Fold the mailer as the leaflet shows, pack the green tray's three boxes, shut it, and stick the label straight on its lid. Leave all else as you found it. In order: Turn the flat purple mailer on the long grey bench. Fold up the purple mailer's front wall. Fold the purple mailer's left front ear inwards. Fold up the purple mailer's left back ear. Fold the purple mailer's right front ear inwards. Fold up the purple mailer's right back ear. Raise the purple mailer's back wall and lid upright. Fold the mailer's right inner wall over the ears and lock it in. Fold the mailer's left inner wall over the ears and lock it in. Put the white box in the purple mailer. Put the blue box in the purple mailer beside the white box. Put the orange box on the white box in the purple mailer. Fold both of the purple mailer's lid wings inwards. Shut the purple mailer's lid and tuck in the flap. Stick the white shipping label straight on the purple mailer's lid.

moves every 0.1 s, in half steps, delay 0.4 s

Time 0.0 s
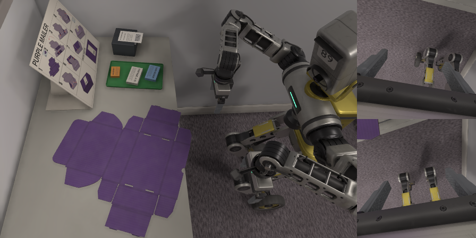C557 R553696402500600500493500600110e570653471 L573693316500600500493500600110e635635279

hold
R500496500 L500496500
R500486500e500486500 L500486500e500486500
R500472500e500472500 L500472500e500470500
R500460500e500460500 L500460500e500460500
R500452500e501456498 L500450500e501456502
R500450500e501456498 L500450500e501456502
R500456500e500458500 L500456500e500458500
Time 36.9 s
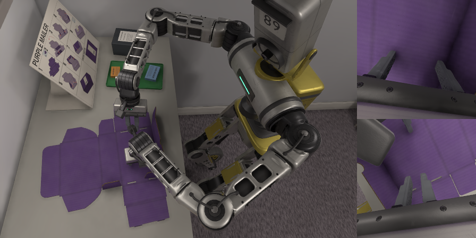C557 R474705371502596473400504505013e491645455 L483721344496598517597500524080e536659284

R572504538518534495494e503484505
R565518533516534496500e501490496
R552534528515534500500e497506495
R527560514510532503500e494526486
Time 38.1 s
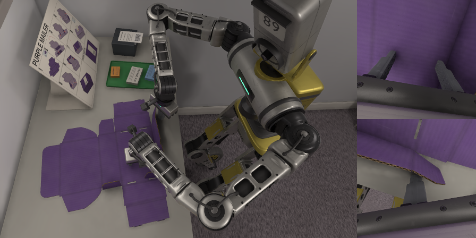C557 R498718392492600504430492571000e492645459 L483721344496598517597500524080e536659284

R451498446484528483500
R474498432492528479500e477504441
R496498426498526477500
R519498433506522479500
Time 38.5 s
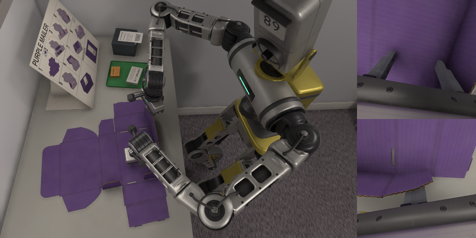C557 R485719394490599495448499586000e495647466 L483721344496598517597500524080e536659284

R534500445511516482500
R540504464512508489500
R535504479510502493500
R521504492
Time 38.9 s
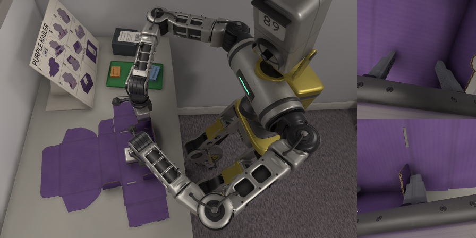C557 R479718381503599489468511594000e492648456 L483721344496598517597500524080e536659284

R505504497502500499500
hold
hold
hold
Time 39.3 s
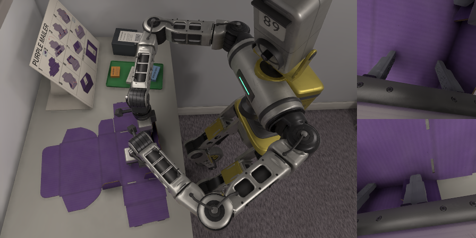C557 R487718372512599497476506597000e489649444 L483721344496598517597500524080e536659284

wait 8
R496504499
hold
hold
hold
R481504507
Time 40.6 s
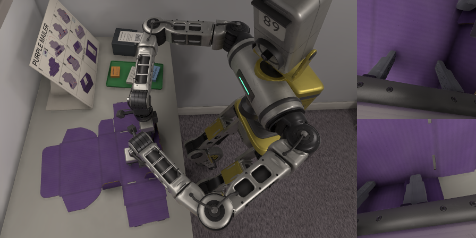C557 R488718372512599498476505597000e489650443 L483721344496598517597500524080e536659284

R462506516
R449506533500500500500
R443504546499500502500
R437502561501500504500e507488542
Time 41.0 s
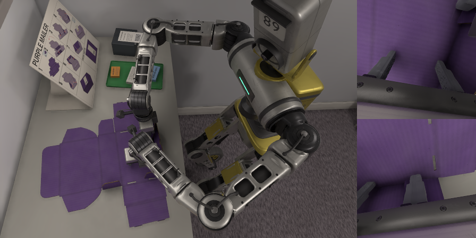C557 R488718372512599498476505597000e489650443 L483721344496598517597500524080e536659284

R431500565502500507500
R420498554502500509500
R408500538502500509500
R400500527502500509500
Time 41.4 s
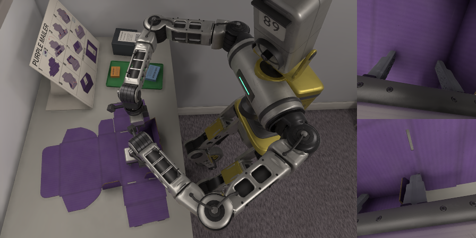C557 R477719380511599498476505597000e490650448 L483721344496598517597500524080e536659284

R404504524502500507500
R415508521502500507500
R433514516502500507500
R461522505e497504480
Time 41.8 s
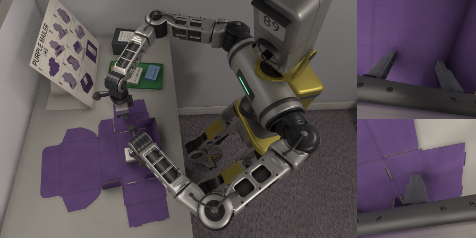C557 R459718391505600499475502597000e491648453 L483721344496598517597500524080e536659284

R487528496
R497518489
R502508486
R504504480
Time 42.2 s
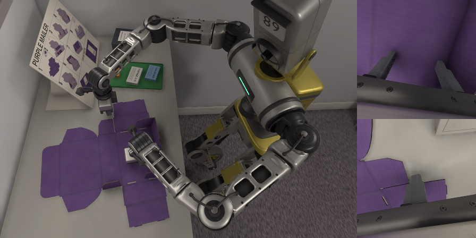C557 R443720395500600500476500597000e490650448 L483721344496598517597500524080e536659284

R504504480
R499502487
R498500491
R498498491
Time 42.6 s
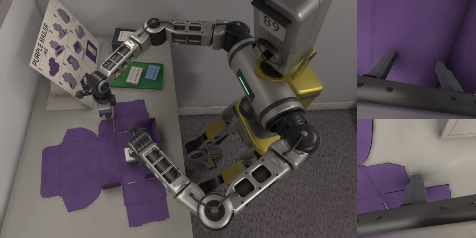C557 R443722393500600500476500597000e490651445 L483721344496598517597500524080e536659284

hold
R500500492
hold
hold
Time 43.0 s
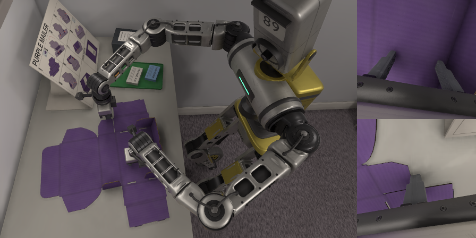C557 R443722392500600501476499597000e489651444 L483721344496598517597500525080e536659284

R500488492
R501474488
R503464484
R504464480
R506464473
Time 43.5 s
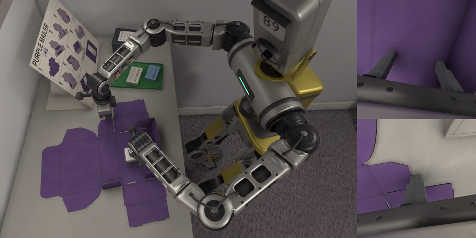C557 R443722392500600501476499597000e489651444 L483721344496598517597500525080e536659284

R509468463
R511478447
R516490430e497494453
R521506419e496498441
